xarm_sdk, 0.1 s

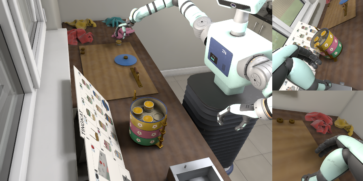R 469 -646 134, 24 17 -96, 56 -83 -1, 53, tips 13 6 104, 17 72 105, 3 72 105. L 316 398 274, 6 -6 -100, -70 71 -9, 38, tips 13 -14 104, 18 -65 105, 4 -65 105. Base. Camera 781 778 796, -24 -74 -62, -96 27 5
right.set_servo_cartesian([469.0, -645.9, 133.8, -179.7, -17.0, 34.0])
right.set_gripper_position(562)
right.move_thumb(12.6, 5.9, 104.5)
right.move_index(17.3, 71.9, 105.1)
right.move_middle(3.4, 71.9, 105.4)
left.set_servo_cartesian([315.7, 398.2, 274.5, -175.1, -0.1, -135.5])
left.set_gripper_position(397)
left.move_thumb(13.0, -14.4, 104.3)
left.move_index(17.7, -64.7, 105.5)
left.move_middle(3.6, -64.6, 105.1)
base.move(0.0, 0.0, 0.0)

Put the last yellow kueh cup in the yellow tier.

right.set_servo_cartesian([463.9, -699.0, 124.9, -180.0, -18.3, 25.1])
right.set_gripper_position(567)
right.move_thumb(12.6, 5.5, 104.5)
right.move_index(17.3, 72.0, 105.1)
right.move_middle(3.4, 71.7, 105.4)
left.set_servo_cartesian([315.8, 398.3, 274.4, -175.1, -0.1, -135.5])
left.set_gripper_position(398)
left.move_thumb(13.1, -14.1, 104.4)
left.move_index(17.7, -64.6, 105.5)
left.move_middle(3.6, -65.0, 105.3)
base.move(0.0, 0.1, 0.0)
